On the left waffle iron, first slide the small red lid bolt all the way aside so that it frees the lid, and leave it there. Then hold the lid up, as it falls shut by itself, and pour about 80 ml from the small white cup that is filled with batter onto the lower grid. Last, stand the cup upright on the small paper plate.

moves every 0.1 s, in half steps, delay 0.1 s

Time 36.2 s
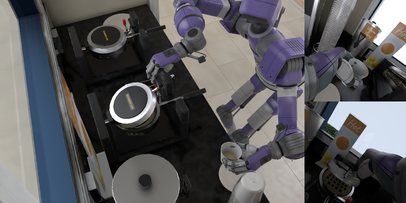C552 R492719446456587479421452463000t515541624i521554626m504552624r488548622e526692542 L559745376419539545549502587055t515489624i521419625m504420626r487422621e632785420

R526550506507508484500t500510496i499490496 L555576492
R521540504507506487500 L547564494
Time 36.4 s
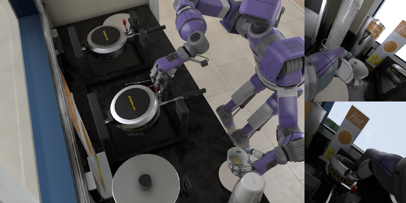C552 R495725447461590483417457464000t515541624i521553626m504552624r488548622e525694540 L566754375420539544549502587055t515489624i521419625m504420626r487422621e635789425

R515526503505504493500 L532544496
R507512501503502496500 L517522497
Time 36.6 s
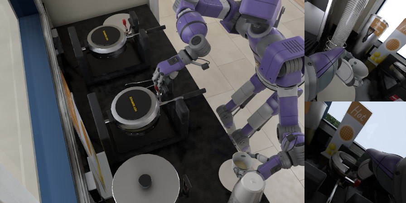C552 R496729448463592485415460465000t514541624i521553626m504552624r488548622e525694540 L569759375420539545549502587055t515489624i521419625m504420626r487422621e637791428

L506506499
L500500500
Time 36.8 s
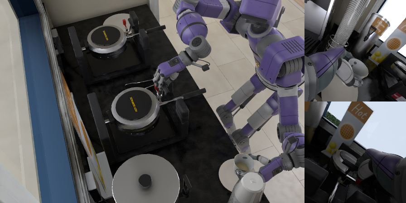C552 R496729448464592486415461466000t514541624i521552625m504552624r488548622e525695539 L570760375420539545549502587055t515489624i521419625m504420626r487422621e637791429

L498500501502502499500
hold
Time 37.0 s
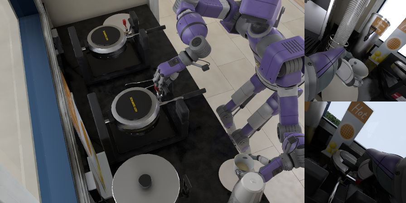C552 R496729448464592486415461466000t514541624i521552625m504552624r488548622e525695539 L570760375420539545550501587055t515489624i521419625m504420626r487422621e637791428

hold
hold
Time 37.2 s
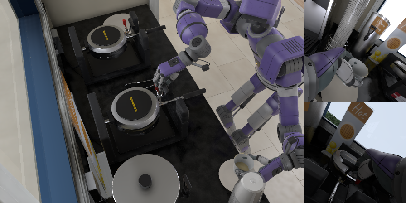C552 R496729448464592485415461466000t514541624i521552625m504552624r488548622e525695539 L570760375420539546550501587055t515489624i521419625m504420626r487422621e637791428

hold
hold
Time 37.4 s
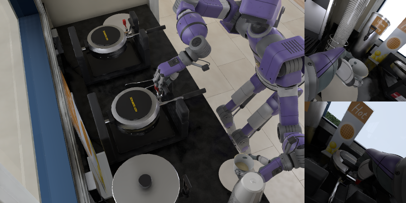C552 R496729448464592485415461466000t514541624i521552625m504552624r488548622e525695539 L570760375420539546550501587055t515489624i521419625m504420626r487422621e637791428

L499500498
hold
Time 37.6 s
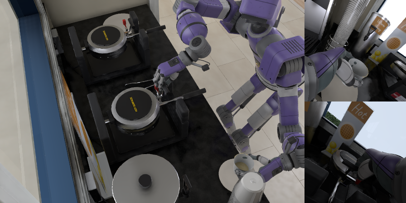C552 R496729448464592485415461465000t514541624i521552625m504552624r488548622e525695539 L570760375420539546550501587055t515489624i521419625m504420626r487422621e637791428

hold
Rt502509497
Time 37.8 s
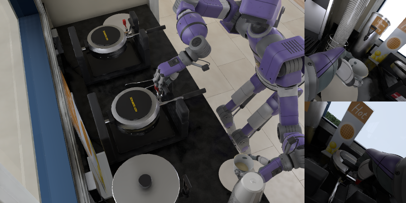C552 R496729448464592485415461466000t514541624i521552625m504552624r488548622e525695539 L570760375420539546550501587055t515489624i521419625m504420626r487422621e637791428

hold
R504502500502502499500 L502510499
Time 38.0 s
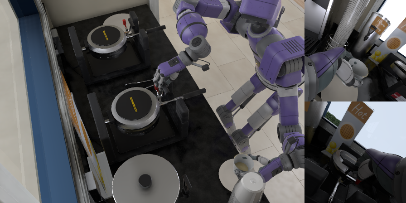C552 R496729448464592485415461466000t515541624i521552625m504552624r488548622e525695539 L570760375420539546550501587055t515489624i521419625m504420626r487422621e637791428

R507512501503502496500 L502526499
R509520500502502495500 L502538499
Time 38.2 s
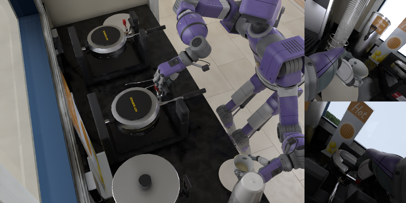C552 R497730448465593487414462466000t515541624i521552625m504552624r488548622e525695539 L570763375420539546550501587055t515489624i521419625m504420626r487422621e637791429

R509518500502502495500 L500542500
R507514501503502496500 L500538500
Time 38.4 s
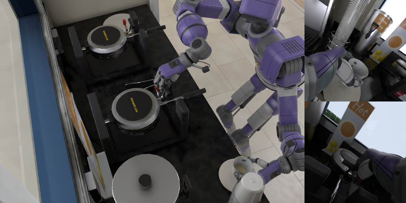C552 R498733448467593487413464467000t514541624i521552625m504552624r488547622e525696538 L570767375420539546550501587055t515489624i521419625m504420626r487422621e637793432

R504512500503502496500 L501534502
R504508500 L503526501
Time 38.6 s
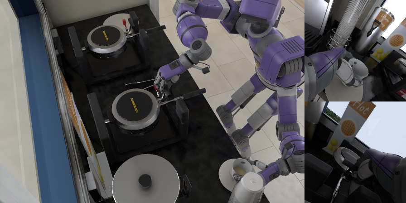C552 R498734448468594488412466467000t514541624i521552625m504552624r488547621e525696538 L570771375420539546550501587055t515489624i521419625m504420626r487422621e637794434

L500518500e492506511
L499510498
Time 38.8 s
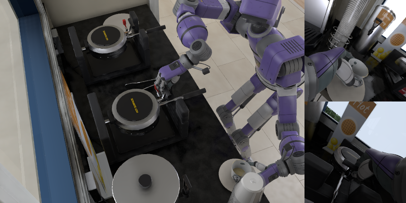C552 R498735448468594488412466467000t514541624i521552625m504552624r488547621e525696538 L570773375420539546550501587055t515489624i521419625m504420626r487422621e637795435

hold
L502502499
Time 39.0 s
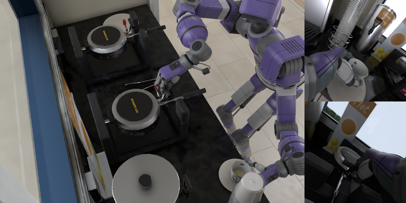C552 R498735448468594488412466467000t514541624i521552625m504552624r488547621e525696538 L570774375420539546550501587055t515489624i521419625m504420626r487422621e636795435

hold
hold
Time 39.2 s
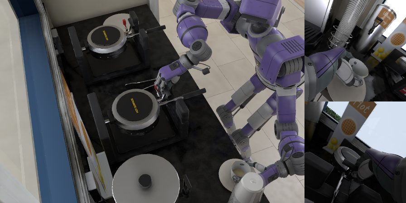C552 R498735448468594488412466467000t514541624i521552625m504552624r488547621e525696538 L570774375420539546550501587055t515489624i521419625m504420626r487422621e636795435

R502496499
hold
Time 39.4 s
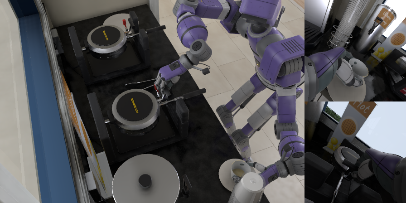C552 R498735448468594488412466467000t514541624i521552625m504552624r488547621e525696538 L570774375420539546550501587055t515489624i521419625m504420626r487422621e636795435

hold
Rt503509498
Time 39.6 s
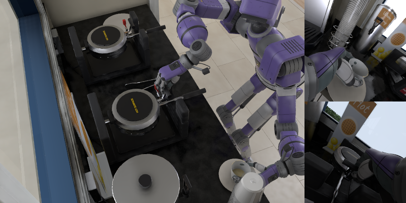C552 R498735448468594488412466467000t514541624i521552625m504552624r488547621e525696538 L570774375420539546550501587055t515489624i521419625m504420626r487422621e636795435

R500500500t502505499i500495498 Lt500492500i500504500m500503500
Rt500501500i500499500r500501500 Lt500499500i500501500m500501500r500501500
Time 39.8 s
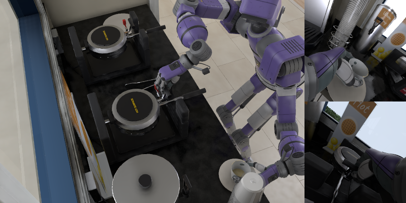C552 R498735448468594488412466467000t515541624i521552625m504552624r488547621e525696538 L570774375420540546550501587055t515489624i521419625m504420626r487422621e636795435

Rt500500499i500501500m500501500 Lt500501500i500499500m500499500r500499500
Rt500499499i500501500m500502500r500502500 Lt500501500i500498500m500498500r500498500
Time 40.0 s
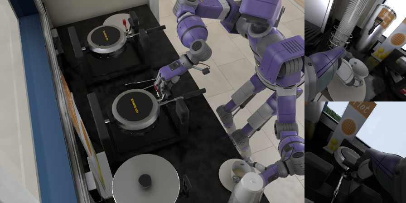C552 R498735448468594488412466467000t514539624i521554626m504552624r488547621e525696538 L570774375420540546550501587057t515491624i521418625m504419626r487422621e636795435

Rt500499499i500501499m500503500r500503500 Lt500501500i500498500m500498500r500497500
Rt500498500i500502500m500503500r500504500 Lt500502500i500498500m500497500r500497500
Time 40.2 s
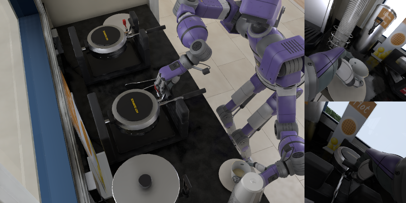C552 R498735448468594488412466467001t514539624i521554625m504554624r488548621e525696538 L570774375420539546550501587059t515492624i521417625m504418626r487420621e636795435

R500500500t500492501i500509500m500508501r499515502 Lt500507500i500493500m500492500r500489500
Rt500486500i500514500m500513501r498527502 Lt500511500i500488500m500487500r500485500
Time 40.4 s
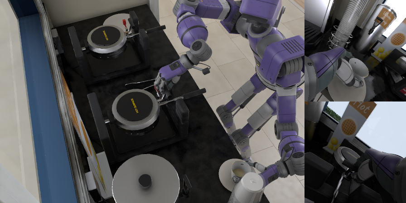C552 R498734448468594488412466467007t514536624i521557625m504557624r488551620e525696538 L570774375420539546550501587065t515494624i521414625m504414626r487416622e636795435

Rt501484500i500516500m500514501r500529500 Lt500513500i500486500m500485500r500483500
Rm500511501r501521498
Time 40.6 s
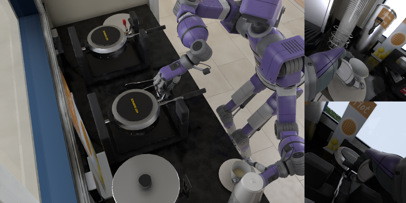C552 R498735448468594488412466467027t515526624i521568625m504567625r487572622e525696538 L570774374420539546550501587084t515503625i521404626m504404626r487404622e636795435

Rr502511497 Li500496500
Rr500499500
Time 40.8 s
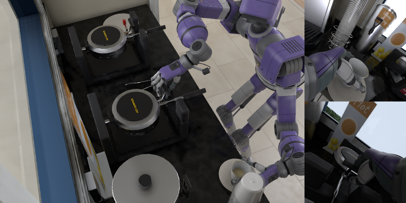C552 R498735448468594488412466467037t515521624i521573626m504572625r488582620e525696538 L570774375420539546550501587092t515507624i521400625m504400626r487400622e636795435

Rr499493501
Rr499493502
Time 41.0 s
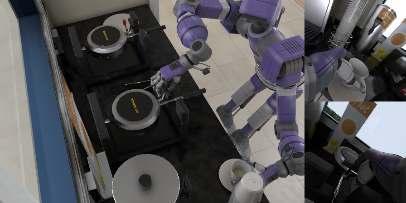C552 R498735448468594488412466467038t515520624i521573626m504573625r488578621e525696538 L570774375420539546550501587092t515507624i521400626m504400626r487399622e636795435

R501496502 L503496498
R505484502 L514490492
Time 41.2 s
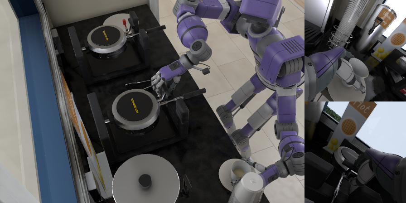C552 R498734448468594488412466467038t515520624i521573626m504573625r488575622e525696538 L570773374420539546550501587092t515507624i521400626m504400626r487399622e637795435

R511468503r500498500 L524480486
R514450504r500499500 L535468481
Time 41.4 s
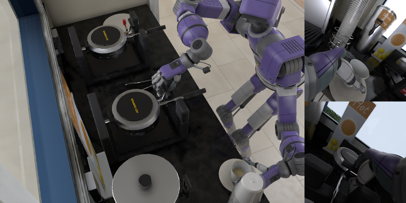C552 R499731449468594488412466467038t515520624i521573626m504573625r488574622e526695538 L573771373420539546550501587092t515507624i521400626m504400626r487399622e638793433

R514438504 L538456479
R511434503 L528446484
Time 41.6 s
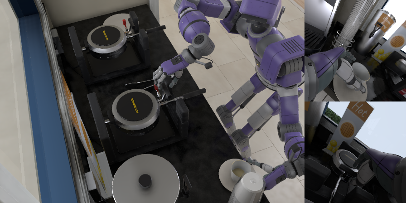C552 R501724449468594488412466467038t515520624i521573626m504573625r488574622e527691538 L577767371420539546550501587092t515507624i521400626m504400626r487399622e640791430

R505440502 L519440489
R503452501 L516434491
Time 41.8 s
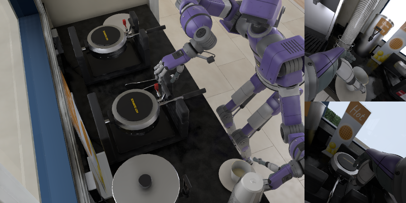C552 R502717449468594488412466467038t515520624i521573626m504573625r488574622e529688538 L579760369420539546550501587092t515507624i521400626m504400626r487399622e641788426

R503470501 L513440490
R503486501 L510452492
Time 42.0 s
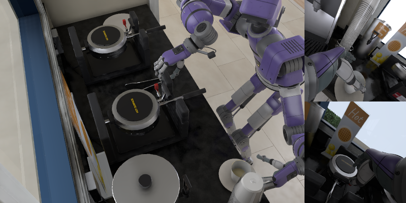C552 R502714450468594488412466467038t515520624i521573626m504573625r488574622e530687538 L581753368420540546550501587092t515507624i521400626m504400626r487399622e642785422

R500496500 L507470496
L503486498
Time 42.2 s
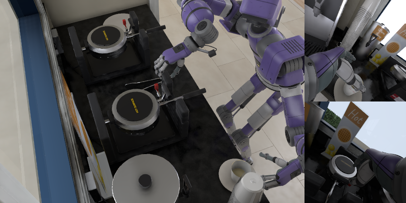C552 R502713450468594488412466467038t515520624i521573626m504573625r488574622e530687538 L582749368420539546550501587092t515507624i521400626m504400626r487399622e643783420

hold
L500500500
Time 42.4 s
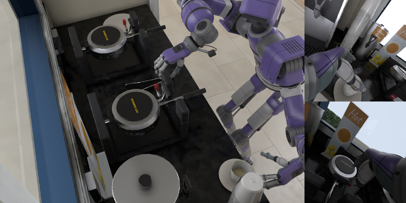C552 R502713450468594488412466467038t515520624i521573626m504573625r488574622e530687538 L582749368420539546550501587092t515507624i521400626m504400626r487399622e643783420

hold
hold
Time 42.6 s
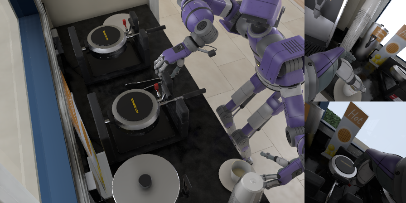C552 R502713450468594488412466467038t515520624i521573626m504573625r488574622e530687538 L582749368420539546550501587092t515507624i521400626m504400626r487399622e643783420

hold
hold
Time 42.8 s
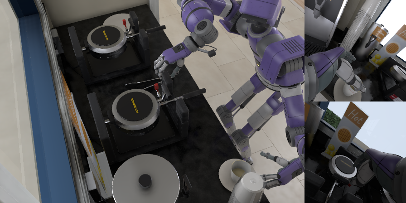C552 R502713450468594488412466467038t515520624i521573626m504573625r488574622e530687538 L582749368420539546550501587092t515507624i521400626m504400626r487399622e643783420

hold
hold
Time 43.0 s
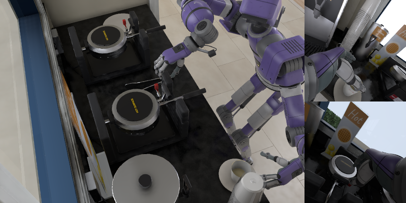C552 R502713450468594488412466467038t515520624i521573626m504573625r488574622e530687538 L582749368420539546550501587092t515507624i521400626m504400626r487399622e643783420

hold
hold
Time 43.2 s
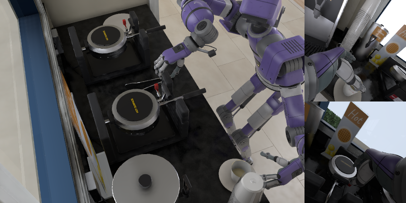C552 R502713450468594488412466467038t515520624i521573626m504573625r488574622e530687538 L582749368420539546550501587092t515507624i521400626m504400626r487399622e643783420

hold
hold
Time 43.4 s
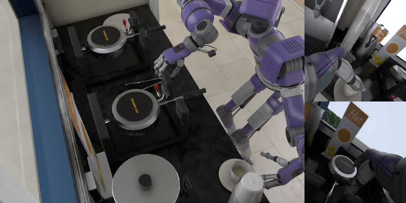C552 R502713450468594488412466467038t515520624i521573626m504573625r488574622e530687538 L582749368420539546550501587092t515507624i521400626m504400626r487399622e643783420

hold
hold
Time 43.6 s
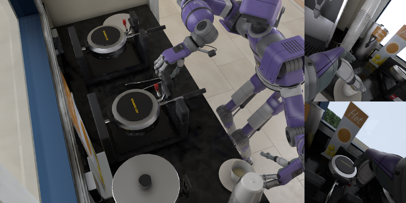C552 R502713450468594488412466467038t515520624i521573626m504573625r488574622e530687538 L582749368420539546550501587092t515507624i521400626m504400626r487399622e643783420

hold
hold
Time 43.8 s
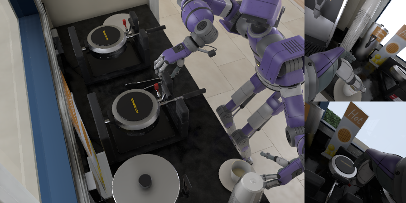C552 R502713450468594488412466467038t515520624i521573626m504573625r488574622e530687538 L582749368420539546550501587092t515507624i521400626m504400626r487399622e643783420

done
